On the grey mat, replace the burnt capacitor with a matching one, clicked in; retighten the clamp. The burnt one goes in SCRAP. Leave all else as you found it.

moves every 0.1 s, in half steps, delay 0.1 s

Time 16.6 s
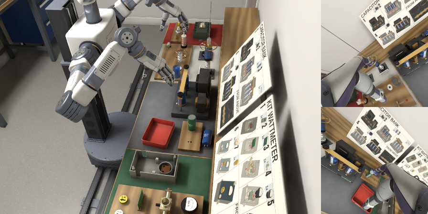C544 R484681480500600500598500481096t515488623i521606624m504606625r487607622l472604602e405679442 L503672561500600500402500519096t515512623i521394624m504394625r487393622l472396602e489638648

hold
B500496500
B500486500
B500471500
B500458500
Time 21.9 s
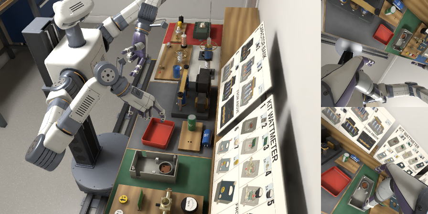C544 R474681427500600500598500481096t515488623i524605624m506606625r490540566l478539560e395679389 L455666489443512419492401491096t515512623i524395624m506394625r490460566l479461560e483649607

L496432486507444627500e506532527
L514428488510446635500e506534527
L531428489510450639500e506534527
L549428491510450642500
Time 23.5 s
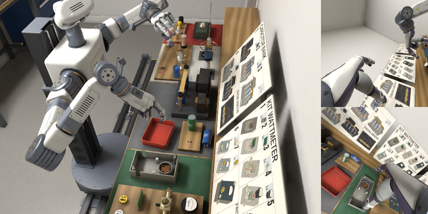C544 R474681427500600500598500481096t515488623i524605624m506606625r490540566l478539560e395679389 L501648497555556438495576565096t515512623i524395624m506394625r490460566l479461560e484665621

L517564556515460559500e499504506
L507566558517462556500e498502504
L498562559519464550500e498500504
L492560560521466546500e499502503
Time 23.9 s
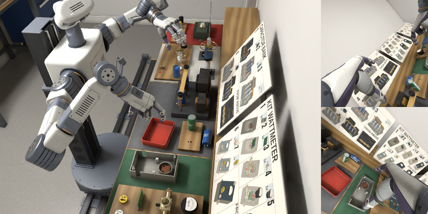C544 R474681427500600500598500481096t515488623i524605624m506606625r490540566l478539560e395679389 L503662509540581458449558564096t515512623i524395624m506394625r490460566l479461560e483666622

L485554560520468542500e499502503
L482552560521470536500e499502503
L478546558521472532500e499500503
L479538555521476529500e500500500
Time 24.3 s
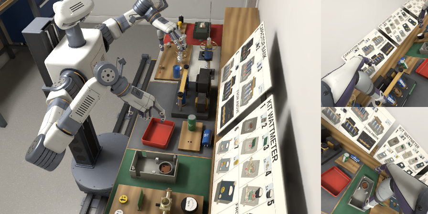C544 R474681427500600500598500481096t515488623i524605624m506606625r490540566l478539560e395679389 L499673522523595477423532556096t515512623i524395624m506394625r490460566l479461560e483667623

L478532550519478526500
L480526546517482522500e500504500
L480520542517484518500e500500500
L483518535514486515500e502502499
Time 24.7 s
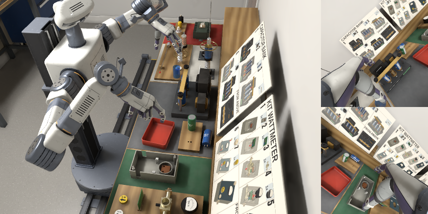C544 R474681427500600500598500481096t515488623i524605624m506606625r490540566l478539560e395679389 L495680532508599491412512546096t515512623i524395624m506394625r490460566l479461560e483667624

L485512529512488511500e500498500
L489510524511492509500
L492506517509494506500
L495504511
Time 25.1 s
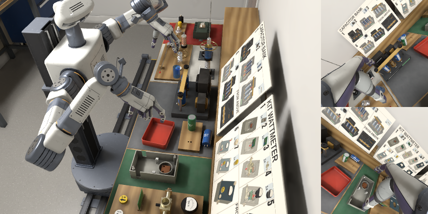C544 R474681427500600500598500481096t515488623i524605624m506606625r490540566l478539560e395679389 L491682538501600499408501540096t515512623i524395624m506394625r490460566l479461560e483668624

hold
hold
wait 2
R502500506504500499500
R505502516508500497500
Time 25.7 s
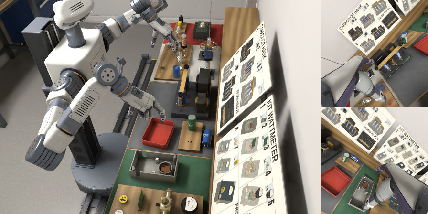C544 R474681427500600500598500481096t515488623i524605624m506606625r490540566l478539560e395679389 L491683539500600500408500539096t515512623i524395624m506394625r490460566l479461560e482667625

R510502527512498497500
R513504537518498495500
R517504548526498495500
R518502560534498494500
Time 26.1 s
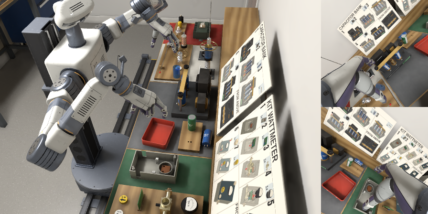C544 R476682434503599511598499482096t515488623i524605624m506606625r490540566l478539560e396679389 L491683539500600500408500539096t515512623i524395624m506394625r490460566l479461560e482667625

R518500572540498495500
R516496583548498497500e508500502
R516492593555500500500e506496501
R513486599562500503500 L500500500
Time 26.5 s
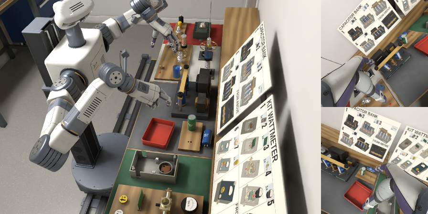C544 R480681450505592539599502483096t515488623i524605624m506606625r490540566l478539560e398680390 L491683539500600500408500539096t515512623i524395624m506394625r490460566l479461560e482667625

R509478604569502507500
R504468605578504513500
R500458603584506519500
R497448598589506525500e514506503
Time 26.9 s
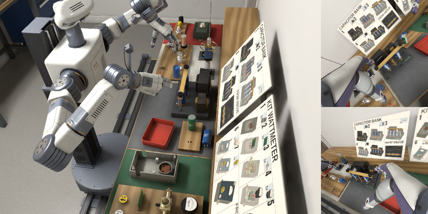C544 R481675472501563578598517486096t515488623i524605624m506606625r490540566l478539560e401680390 L491683539500600500408500539096t515512623i524395624m506394625r490460566l479461560e482667624

R498438588594506534500e511502502
R501428574598506543500
R507424558602508553500
R514424539606508559500
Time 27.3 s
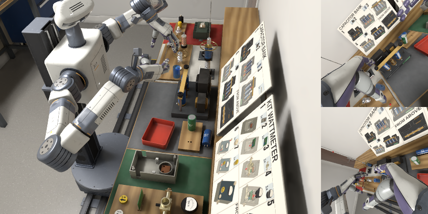C544 R481660490496503600589546502096t515488623i524605624m506606625r490540566l478539560e404682390 L491683539500600500408500539096t515512623i524395624m506394625r490460566l479461560e482667624

R522430519608508566500
R533438500608506570500
R546452482608506577500
R561468465612506582500
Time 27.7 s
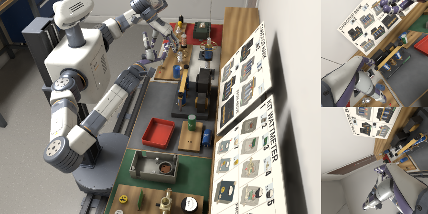C544 R487643492516437576562566541096t515488623i524605624m506606625r490540566l478539560e408685391 L491683539500600500408500539096t515512623i524395624m506394625r490460566l479461560e482667624

R569482452614506586500
R577496442618504588500
R584508438620504588500
R584520442622504587500e546502515 Le500500500
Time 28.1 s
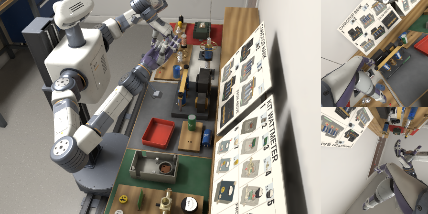C544 R503640480564424515529541587096t515488623i524605624m506606625r490540566l478539560e412686392 L491683539500600500408500539096t515512623i524395624m506394625r490460566l479461560e482667624

R579530453618504585500e550490517 Le500500500
R568540465613506581500e549482520
R553552479605508577500e551486524
R539560491600512575500e549484523
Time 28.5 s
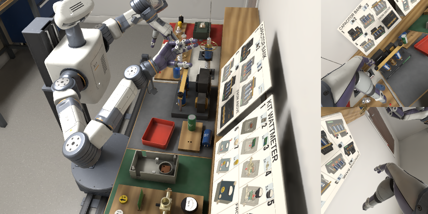C544 R519649469594481470526479594096t515488623i524605624m506606625r490540566l478539560e422685395 L491683539500600500408500539096t515512623i524395624m506394625r490460566l479461560e482667624

R527566504593516573500e547478524
R512570514585518571500e544476526
R495570522576520568500e541482526
R482566527566524564500e539480527
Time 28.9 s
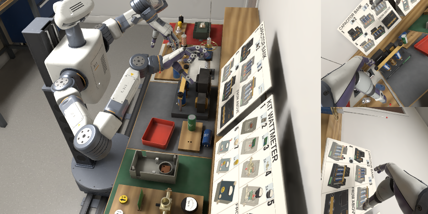C544 R524665470582548470555447565096t515488623i524605624m506606625r490540566l478539560e431681400 L491683539500600500408500539096t515512623i524395624m506394625r490460566l479461560e482667624

R472562530558526562500e535478525
R465554530548526559500e534480526
R458548530541524555500e528480525
R454540528533524550500
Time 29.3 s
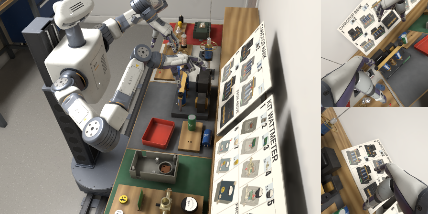C544 R516679477549586485584458533096t515488623i524605624m506606625r490540566l478539560e438678405 L491683539500600500408500539096t515512623i524395624m506394625r490460566l479461560e482667624

R454534525526524547500
R455526522520522542500
R460522519514520536500
R464516514510516529500
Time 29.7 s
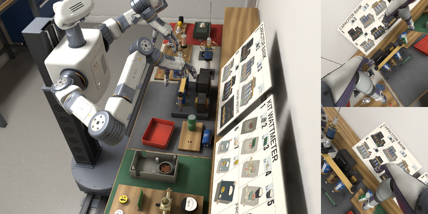C544 R506686482519598496598482513096t515488623i524605624m506606625r490540566l478539560e443675409 L491683539500600500408500539096t515512623i524395624m506394625r490460566l479461560e482667624

R469512511507514524500
R474508508506510520500
R482504505504508514500
R489502502503504508500
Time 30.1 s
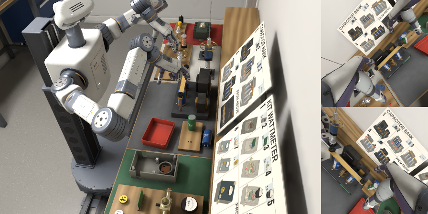C544 R499689485502600500600498503096t515488623i524605624m506606625r490540566l478539560e446674412 L491683539500600500408500539096t515512623i524395624m506394625r490460566l479461560e482667624

hold
hold
hold
R509510503t500510501i500486501m500489500 L518510498500506500500t500490501i500514501m500511500
R522522507498500501500t500512501i500485501m500488500 L538522496500512500500t500488501i500515501m500512500
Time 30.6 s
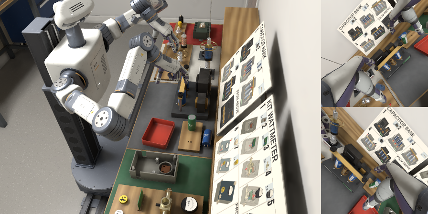C544 R498689485500600500600500502096t515488623i524605624m506606625r490540566l478539560e446673412 L491683539500600500408500539096t515512623i524395624m506394625r490460566l479461560e482667624

R537534509t500513501i500487500m500488500 L566536495498520501500t500487501i500513500m500512500
R543538510t500512500i500490500m500488500 L585546494498524501500t500488500i500510500m500512500
R537534509500502500500t500511500i500495500m500489500e511508509 L592550494500526500500t500489500i500505500m500511500
R525524505t500505500i500495500m500495500e507502507 L585548492500526500500t500495500i500505500m500505500
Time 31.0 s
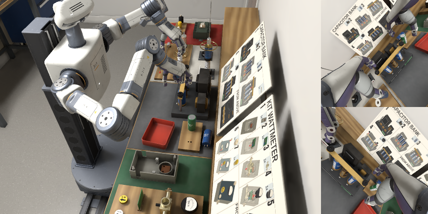C544 R504694486499600500600501502073t515502624i524588625m506592625r490540566l478539560e449676414 L502689538499600500413500550073t515498624i524412625m506408625r490460566l479461560e483675627

R511512502i499500500e504504502 L566538495499522498500i500501500
Rt500511500i499494500m500495500r500500499l501500498 L546526496499514498500t500489500i499506500m500505500r500500498l500500499
Rt500502500i500499500m500497500r499500500l501500500 L523512499t500498500i500501500m500503500r500500499l501500500
Rt501513499i500493500m500493499r500500499l500500499 L509504499t501487499i500507500m500507499r500500499l500500499
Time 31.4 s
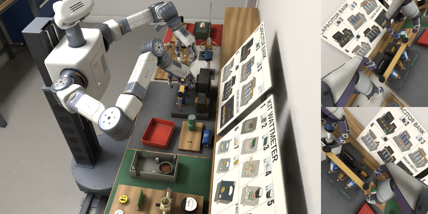C544 R507698487500600500600501501060t515510625i523584626m506585625r490540566l479539560e450677415 L516697537499600500422499562060t515490625i524417625m506415625r490460566l479461559e483682627

Rt500496500i501502500m500501500r500500501l500500501 Lt500504500i500498500m500499500r500500501l500500501
Li500498500
hold
Ri500501500 L500500500500502500500
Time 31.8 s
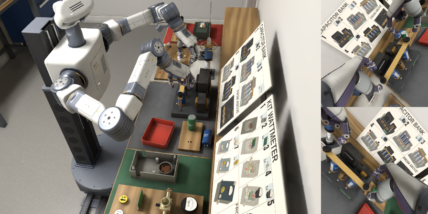C544 R507698487500600500600500501054t515513625i524582626m506583625r490540566l479539560e450677415 L517697537500600500422500563054t515487625i523418626m506418625r490460566l478461560e484682627

hold
L500500500500500500500
hold
hold
R500504500500522500500t500506500i500494500m500494500r500500499 L500504500500516500500t500494500i500506500m500506500
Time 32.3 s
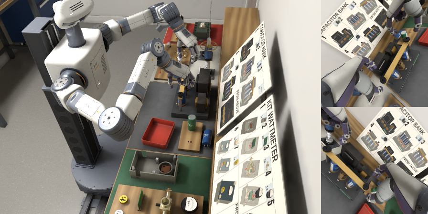C544 R507698487500600500600500501058t515510625i524583626m506584625r490540567l479539560e450677415 L517697537500600500422500563058t515490625i524417625m506417625r490460566l478461560e484683627

R500510500500548500500t500512500i500488500m500488500 L497510499500538500500t500488500i500512500m500512500
R501516504500578500500t500512500m500488500e528450546 L498518501500564500500t500492500i500508500m500508500
R501522504500602500500t501513498i499494499m500494498r500500499l500500499e525410560 L498522501500584500500t501486498i499506499m500506498r500500499l501500499
R499522503498614501500t500502500i500498500m500497500r500500501e521384579 L499526503498594501500t500498500i500503500m500503500r501500500l501500500
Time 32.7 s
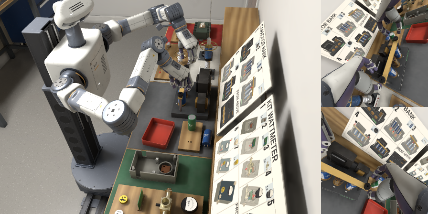C544 R507700488499600500593501464036t515521625i524572626m506572625r490540566l479539560e453673420 L517700537500600501445499584039t515481625i524426626m506426625r490460566l478461560e483686629

R500524500498618501500t501513497i499491498m500492498r500500499e516384593 L498526501498598501500t501486497i499509499m500508498r500500499l501500499
R499522498500614500500t502527491i499483496m500485495r500500497l501500498e509392602 L497526499500592500500t503470489i499518496m500517495r500500497l500500497
R501520497499602498500t500497500i500501500m500501500r500501500l501500500e504410598 L499522498499580498500t500494499i500503499m500503499r499500500l500500499
R499522498499570498500t499488503r500500501l500500501e502442573 L499524498500552500500t499512503i501493501m500494502r500500501l500500501
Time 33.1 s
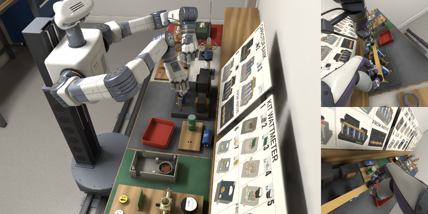C544 R507705488499600501539501408005t517541620i523560623m506561622r490540564l479539558e456651437 L517705537499600500507500600004t517458619i522440623m506439622r490460564l479461558e485692625

R500526500500538500500m500510504e505480540 L500526500500526500500
R500520500500514500500 L500520500
Lt499515503
Lt500516503
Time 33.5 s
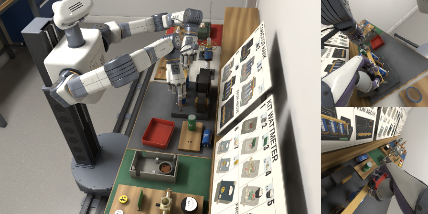C544 R507709487500600500515500401032t515523625i523571625m506571626r490540566l478539560e457644447 L516706536500600500525500597022t515467622i524429625m506429625r490460566l479461559e487694621

Lt500517503
Lt500519503
Lt500521504
Lt500522504
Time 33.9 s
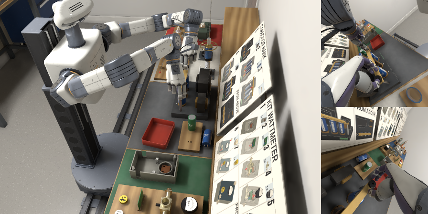C544 R507709487500600500515500401033t515523625i523571625m506571626r490540566l478539560e457644447 L516707537500600501525499597031t515475623i524429625m506429625r490460566l479461559e487694621

R505500504 Lt500502501
R501500502 Lt500492499
R500500500 Lt500490499
Lt500493499
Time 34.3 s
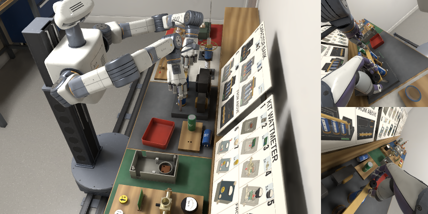C544 R507709488500600500515500401033t515523625i523571625m506571626r490540566l478539560e457645447 L516709537500600500524500597038t515482625i524429625m506429625r490460566l479461559e487695622

hold
hold
Rt500507500i500496501m500494500 Lt500495500i500504500m500504500
R500500500500498500500 L500500500500498500500
R500500500500496500500t500507500i500495500m500494500 L500500500500496500500t500495500i500504500m500504500
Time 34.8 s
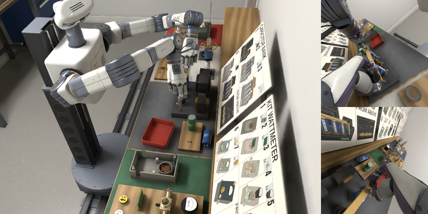C544 R507709488500600500515500401031t515524625i523570625m506570626r490540566l478539560e457645447 L517709537500600500524500597032t515477624i524430625m506430625r490460566l479461559e487695622

R500500500500494500500t500506500i500493500m500494500 L500500500500496500500t500495500i500504500m500504500
R500500500500494500500t500505500i500493500m500497500e494492499 L500500500500494500500t500495500i500504500m500504500
R500500500500492500500t500500499m500499499e492486503 L500500500500492500500t500501500i500504500m500504500
R500500500500488500500t500503499i500497499m500497499e488478503 L500500500500488500500i500504500m500504500
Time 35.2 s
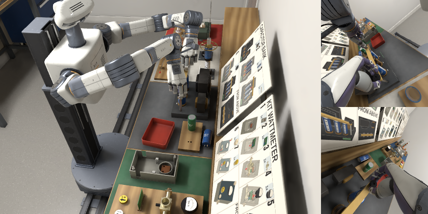C544 R508709488500600500518500402018t515530625i524563626m506565626r490540566l478539560e457644447 L517709537500600500521500598022t515472625i524435625m506435625r490460566l479461559e486695622

R500500500500476500500t501511497i499495498m500493498r500500499l501500499 L500502500500478500500i500504500m500504500
R500500500500440500500t501520494i499491497m500490496r500500497l501500497e473488463 L500502500500440500500i500505500m500504500
R500500500501402502500 L500500500500404500500t500498500i500501500m501500500
R499500498500380500500i499493498r500500497l501500497 L498498501500384500500t501489498i499503499m500503499r500500499l500500499
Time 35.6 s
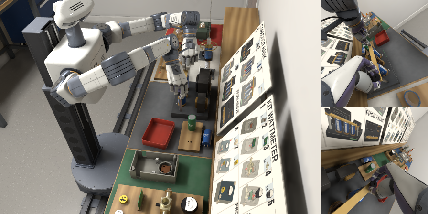C544 R508709488499600500538500408016t516531625i524560625m506563626r490540565l479539559e454641444 L517709537499600501501499600020t515474625i524439626m506439625r490460566l479461559e484694626

R499500498502378499500t501522493i498492497m500490496r500500497l501500497 L500500500500382500500t501481495i498507497m500508496r500500497l500500497
R501500497502380499500t501524492i498491497m499489496 L502500499499382498500t502477492i498511496m499512494l501500497
R502500499500380500500t500525491r500500497l500500498 L502500499499384498500r500500497
R502500499500386500500m499488495r500500497l500500498e454556415 L503498501500390500500i498511496m499513494r500500497l501499498
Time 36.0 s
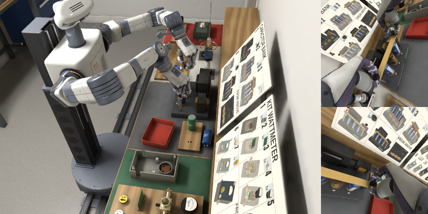C544 R507709488499600500594501465014t517532625i524559625m506563625r490540561l479539555e444646424 L516709537499600500429499571016t515470624i524440625m506438626r490460564l479461557e482690630

R503500498502396499500t499524491 L503498501500398500500m499514494l500500498
R503500498502402499500 L500498500500404500500r500500497l500500498e529452435
R505500497502406499500r499501498l500501499 L500498500500408500500m500513495r500500497l500500498e520422436
R505500497502410499500e500544481 L500498500501412502500t500481494l500499498e511402437
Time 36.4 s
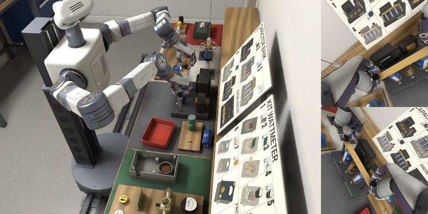C544 R507709488499600499592501539014t517531625i524559625m505562625r491540558l479539553e437657411 L516709537500600499400500506015t516469624i524440625m506438625r490460561l479460555e488683620

R506500498503408501500 L500500500501410502500t501480493m500514494r500499497l500499498e503392431
R506500498503404501500t497524491m500490496r500502499l500501499 L500500500501406502500l500499498e495392424
R506500498503398501500 L498500501501402502500t501480493e487394418
R507500500500388500500t495524490l500501499 L498500501501392502500r499499499l500499499e477394407
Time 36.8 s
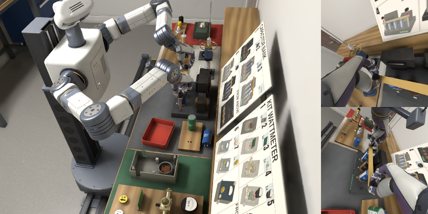C544 R507709488500600499551501586014t519531625i524559625m505561625r490541557l478540552e439666409 L517709537500600499415500447015t515469624i524440625m507437626r490459557l478459552e489663607

R507500500500380500500 L498500501501384502500e466396398
R506500501501374502500 L498500501499378503500e465418399
R507500503501376502500t494524491i498490496r500501499l500501500 L497500499498380501500r500498499e472450411
R506500506501394502500 L497498499498396501500
